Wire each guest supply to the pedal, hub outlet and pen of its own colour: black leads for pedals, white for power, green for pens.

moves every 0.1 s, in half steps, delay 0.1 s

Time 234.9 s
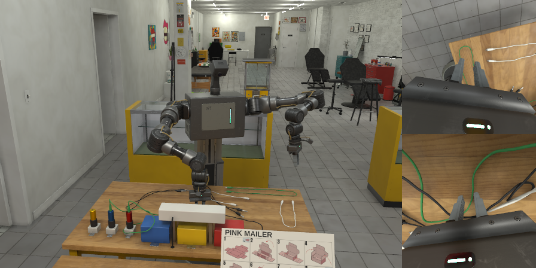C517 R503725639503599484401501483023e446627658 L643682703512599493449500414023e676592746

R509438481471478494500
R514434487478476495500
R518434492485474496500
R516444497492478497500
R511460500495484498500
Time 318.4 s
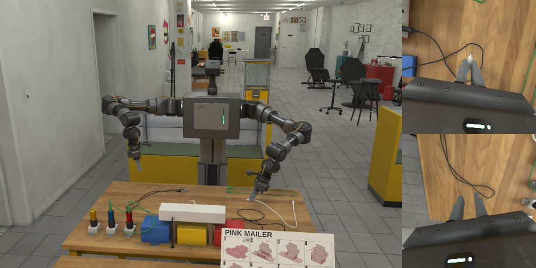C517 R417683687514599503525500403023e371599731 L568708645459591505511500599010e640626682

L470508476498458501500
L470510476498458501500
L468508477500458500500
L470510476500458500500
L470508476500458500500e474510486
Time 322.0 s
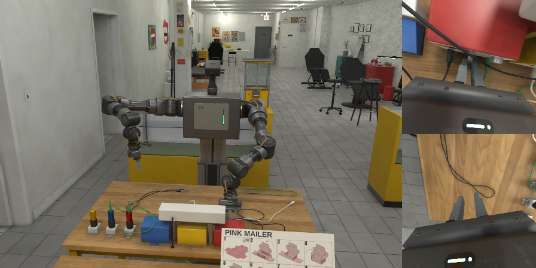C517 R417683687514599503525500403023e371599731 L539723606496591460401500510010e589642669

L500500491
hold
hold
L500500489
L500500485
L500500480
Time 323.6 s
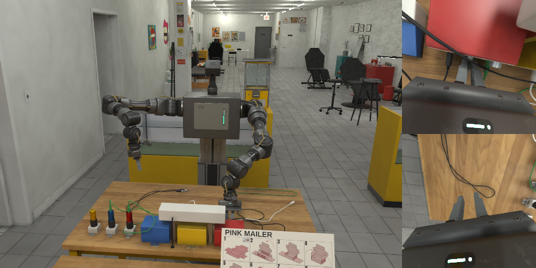C517 R417682688514599503525499403023e371599731 L539723605496592461400500510010e586642669

L502500499
L502500504
hold
hold
L500498504
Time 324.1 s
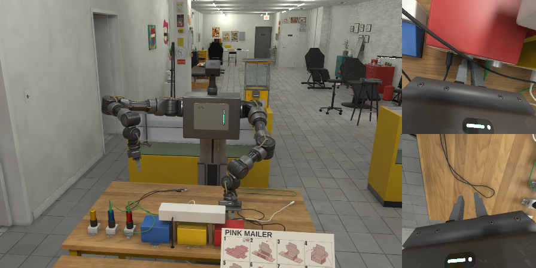C517 R417683687514599503525500403023e371599731 L539723605496591459400500510010e589642669

hold
hold
L502498504500500500513
hold
hold
hold
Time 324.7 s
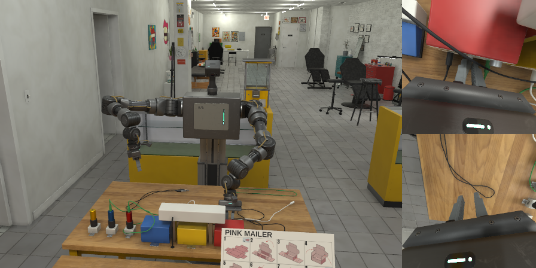C517 R417683687514599503525500403023e371599731 L539723605496591459400500510023e589643669

L501500502
hold
hold
hold
hold
L501494506e503488497
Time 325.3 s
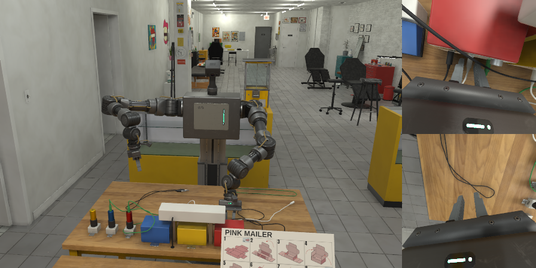C517 R417683687514599503525500403023e371599731 L539723605496591459400500510023e590643669

L500486511e507488497
L502476519
L505470526502504499500
L510464531502510499500
L515466533500516500500
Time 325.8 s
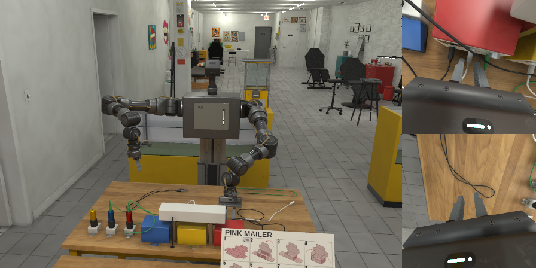C517 R417683687514599503525500403023e371599731 L539718609496591459401500511023e595639669

L519474531500524500500
L526482528502534499500
L529486524503540501500
L530490524503542501500
L530490524502542499500
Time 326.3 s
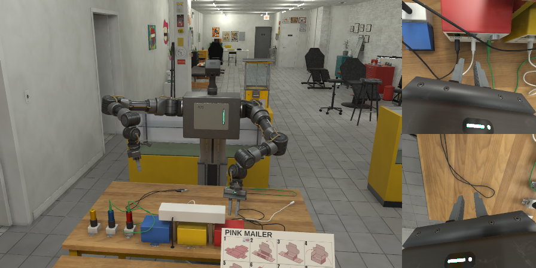C517 R417683687514599503525500403023e371599731 L545713617485591462407500537023e610637671

L530490524502542499500e553478511
L530490524502542499500e549476511
L530488524502542499500e548480513
L529490526502542499500e544486515
L531488525502542499500e540488515
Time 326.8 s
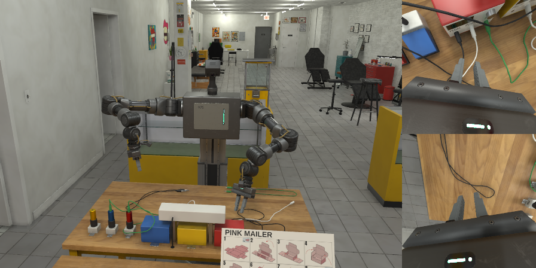C517 R417683687514599503525500403023e371599731 L553710622474592471426500568023e623632674

L531490525502542499500e537484514
L533490525502542499500e535486515
L532490527501542497500e529482511
L532490527501542497500
L533490525501542497500
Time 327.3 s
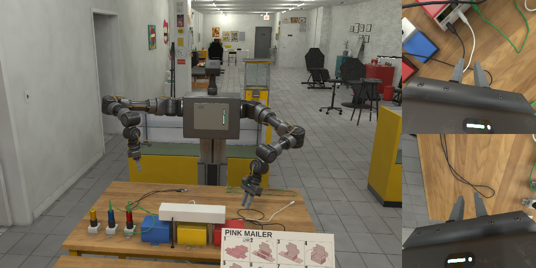C517 R417683687514599503525500403023e371599731 L561708629467593483456501590023e631628677

L533490525502542499500
L534490526502542499500
L534490526501542497500
L534488526501542497500
L533488525499542498500
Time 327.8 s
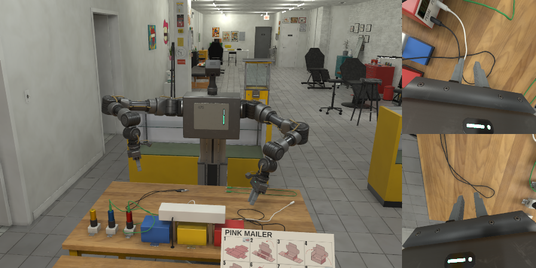C517 R417683687514599503525500403023e371599731 L569705635464593496491500600023e636624679

L536490526499542498500
L536490526501542497500
L534490526501542497500
L533490525499542498500
L536492526499542498500
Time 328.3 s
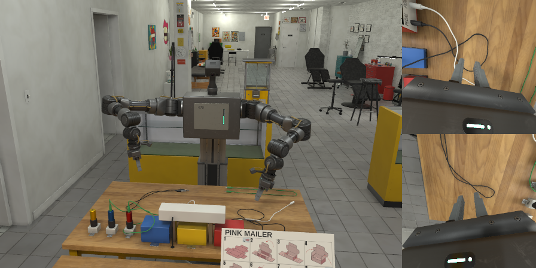C517 R417683687514599503525500403023e371599731 L578703642467594509527500596023e639619680

L538492525499542498500
L536496526501542497500
L536500526501542497500e497476499
L535504524499542498500e500482500
L537506523499542498500e500486500
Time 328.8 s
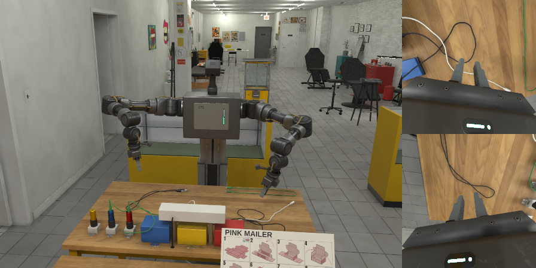C517 R417683687514599503525500403023e371599731 L586702647473594519557500582023e639616681

L538508525499542498500e499480498
L537508523499542498500e498476496
L538508525500542500500e499478498
L538510525499542498500
L537506523497542499500
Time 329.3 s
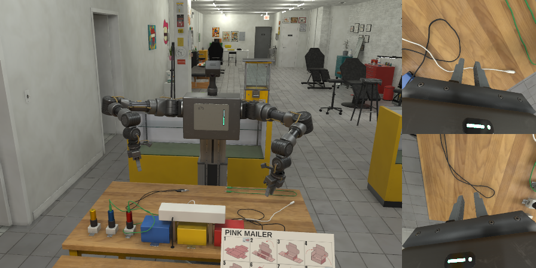C517 R417683687514599503525500403023e371599731 L596704654483595527585500553023e640610681

L538512525497542499500
L537508523497542499500
L537508523499542498500
L536508521500542500500
L538510520500542500500
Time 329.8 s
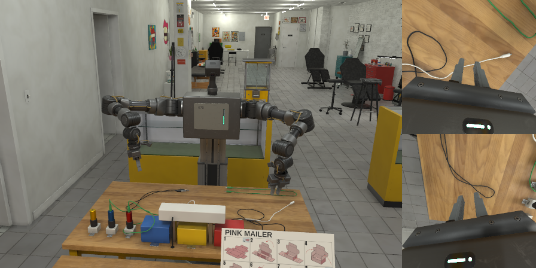C517 R417683687514599503525500403023e371599731 L605706659494595530598500519023e641609682

L539510522498542501500
L537508523497540499500
L537508523497542499500
L536508521497542499500
L538508520498542501500
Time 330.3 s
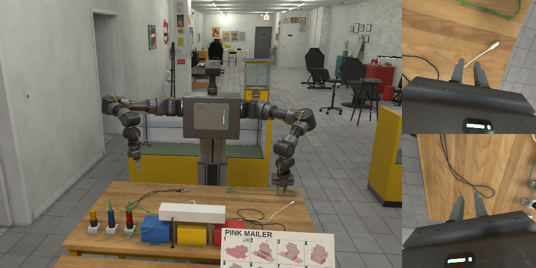C517 R417683687514599503525500403023e371599731 L615708665505596528598500482023e644608684

L538508520498542501500
L536510521500542500500
L536510521500542500500
L536508521498542501500
L537508518498542501500
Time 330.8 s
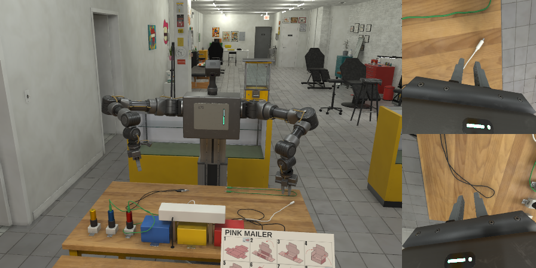C517 R417683687514599503525500403023e371599731 L624711670514596524585500448023e649608688

L535508519498540501500
L535510519498540501500
L532508518498538501500
L528506514498532501500
L520504511500524500500
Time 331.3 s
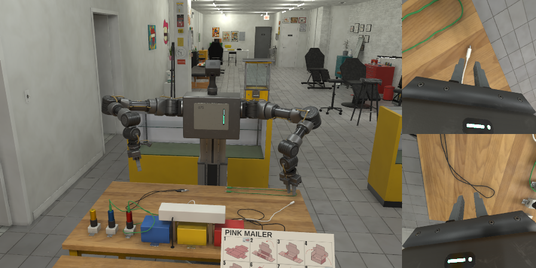C517 R417683687514599503525500403023e371599731 L633713674520597516563500422023e655608694

L512504508500514500500
L506502504500508500500
hold
hold
hold
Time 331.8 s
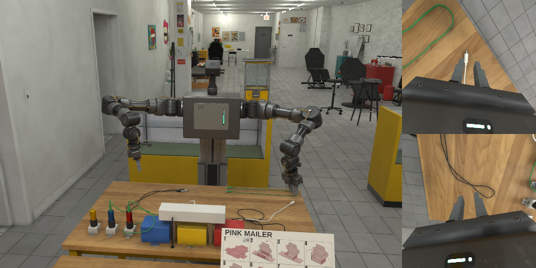C517 R417683687514599503525500403023e371599731 L635713675521597514555500416023e656608695

L498506501501496497500
L498516501504494494500
L496530502508490490500
L496540502511486486500
L495546502512484483500
L497548503511486486500
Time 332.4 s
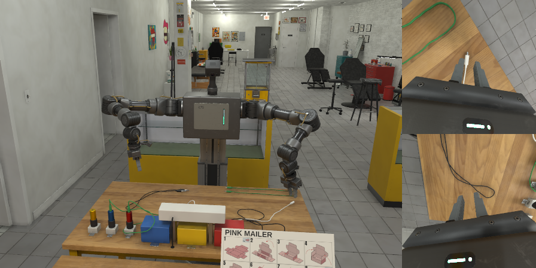C517 R417683687514599503525500403023e371599731 L634719676526594520560500420023e650612689

L497542503507490490500
L499534503504494494500
L500522500
L500512500
L500504500
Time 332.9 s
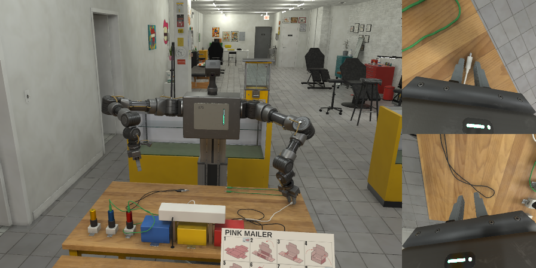C517 R417683687514599503525500403023e371599731 L634728676532590528567500425023e642620683

L500502500
hold
L500500500500500500477
hold
hold
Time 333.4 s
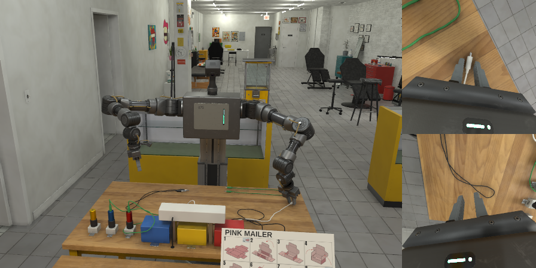C517 R417683687514599503525500403023e371599731 L634729676532590528566500425011e642620683

hold
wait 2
L500494500
L497486499
L491472495500498500500
L482462489500494500500e492470493
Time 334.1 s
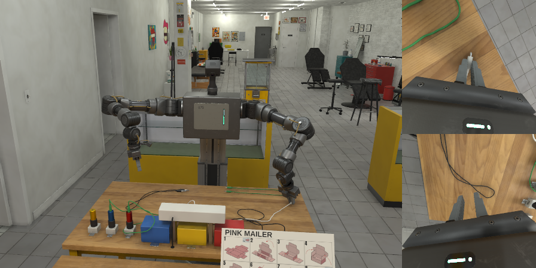C517 R417683687514599503525500403023e371599731 L634728676532590528566500425010e642620683

L467450480500490500500
L454446475500486500500
L446446472500480500500
L443454471500476500500
L446464472500470500500e466478478
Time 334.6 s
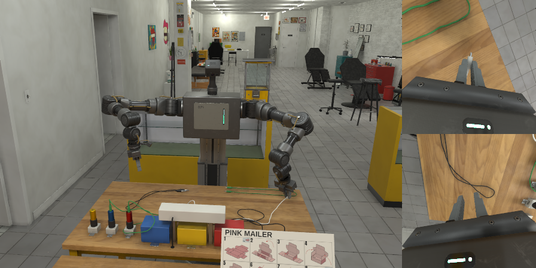C517 R417683687514599503525500403023e371599731 L623715671528591531575500434010e636611679

L450474477501466502500e467476480
L454482481501462502500e469484485
L455488483500460500500e481494487
L458492484500460500500e488508492
L457492482500460500500e490508492
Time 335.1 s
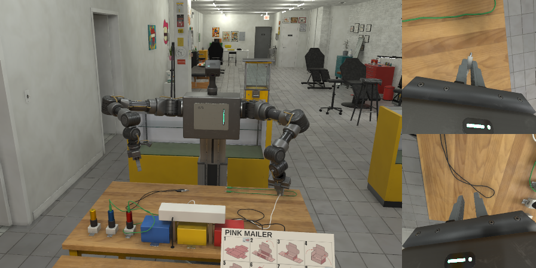C517 R417683687514599503525500403023e371599731 L611709665517591539592500460010e630609675

L458492484500460500500e490506493
L457490482500458500500e488494492
L457492482500458500500e488492492
L456490480498460501500
L457490482498460501500
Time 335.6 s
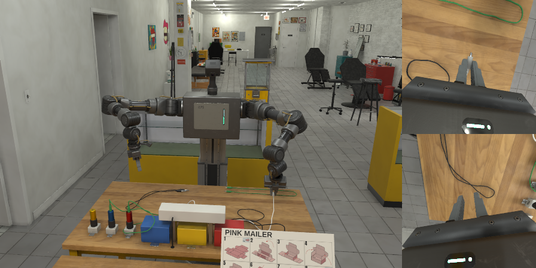C517 R417683687514599503525500403023e371599731 L600707661503591542600500495010e627608673

L457492482500458500500
L459492481501458502500
L458490480501460502500
L458490480500460500500
L456490480500458500500
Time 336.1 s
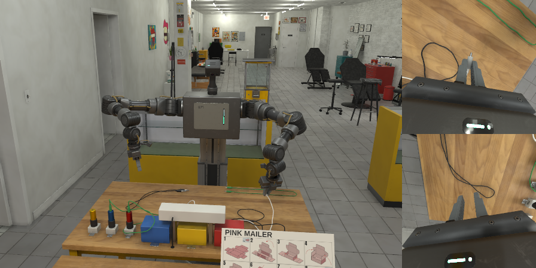C517 R417683687514599503525500403023e371599731 L591705657489591541596500527010e627611673

L456492480498458501500
L458492480498458501500
L458490480500460500500
L460490479500460500500
L458492480500458500500
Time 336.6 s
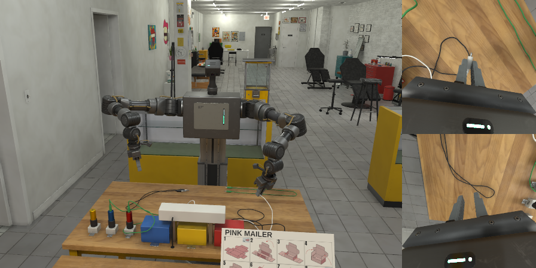C517 R417683687514599503525500403023e371599731 L579703651474591533579500562010e629614674

L457492478500458500500
L459490477500460500500
L460490479500460500500
L459490477498458501500
L459490477498458501500
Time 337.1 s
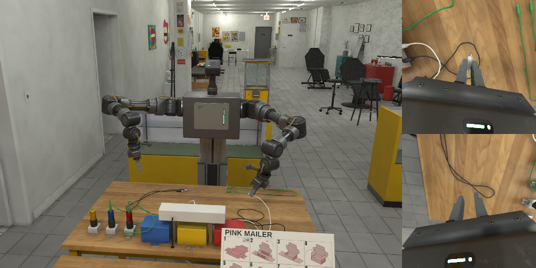C517 R417683687514599503525500403023e371599731 L569701646466591523555500583010e630617675

L460490479500458500500
L460490479500458500500e496506495
L459492477500460500500e491504495
L459492477500460500500
L460492479500460500500
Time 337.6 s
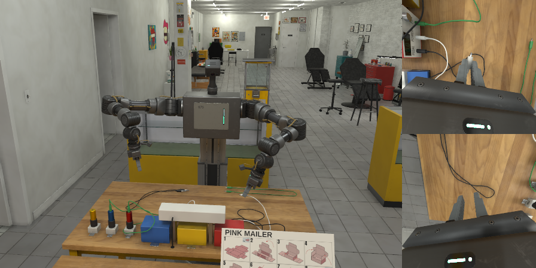C517 R417683687514599503525500403023e371599731 L558698640460591508519500598010e629619675

L461490478498458501500
L463490477498458501500
L463490477500458500500
L461490478500460500500
L461490478500460500500
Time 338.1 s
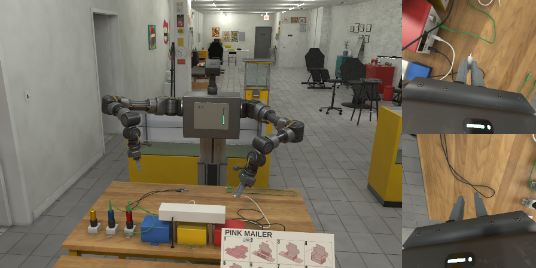C517 R417683687514599503525500403023e371599731 L548696634459591493483500598010e625622673

L461490478500460500500
L463490477500458500500
L463492477500458500500
L463492477500458500500e457492482
L463490477500460500500e455492483
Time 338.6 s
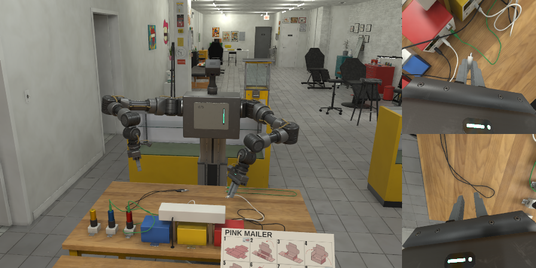C517 R417683687514599503525500403023e371599731 L539694628464591479449500586010e616622669

L463490477500460500500e449496484
L464490479500460500500e450496486
L465492481499458498500
L467490480499458498500
L464488479500458500500
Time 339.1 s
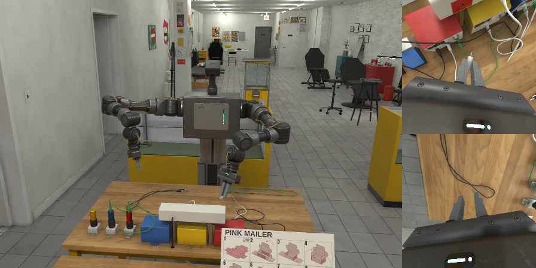C517 R417683687514599503525500403023e371599731 L530692623473591469425500566010e605621666

L464490479500458500500
L466492478500460500500
L470496476499462498500
L473500470500464500500
L481508463500468500500
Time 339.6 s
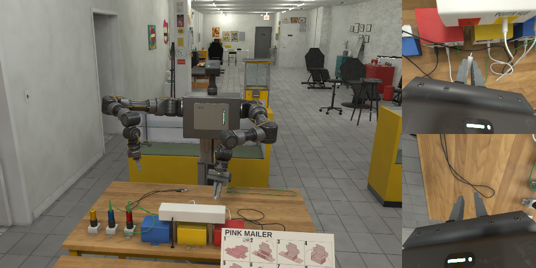C517 R417683687514599503525500403023e371599731 L522690618486591462407500535010e588620664

L488516455498472501500
L494522452497478499500
L497522455498482501500
L498516466500488500500
L499510478500492500500
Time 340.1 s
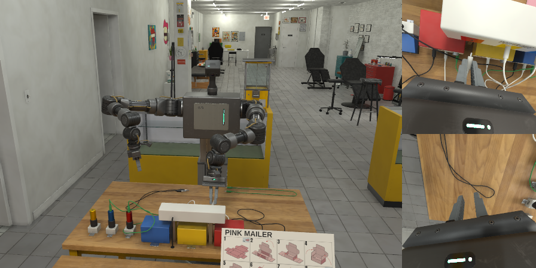C517 R417683687514599503525500403023e371599731 L518694606495591460401500512010e572622665

hold
L501500497
hold
hold
hold
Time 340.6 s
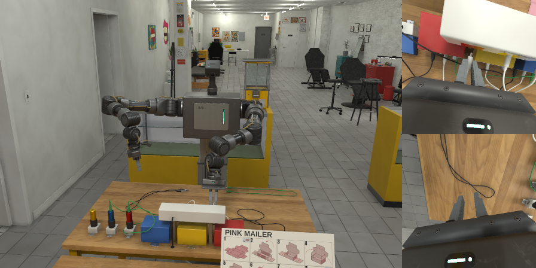C517 R417683687514599503525500403023e371599731 L518695604496591459400500510010e571622666

L501500493
L501500487
L501500487
L500498489
L500498489
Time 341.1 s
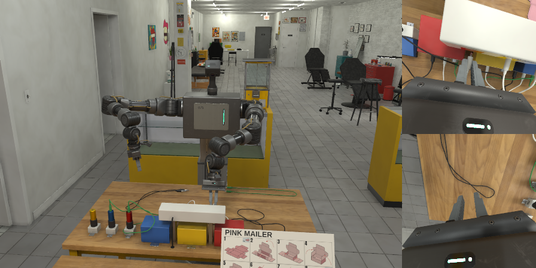C517 R417683687514599503525500403023e371599731 L518695602496591460400500510010e569621666

L498500490
L500500489
L500500489
L500500489
hold
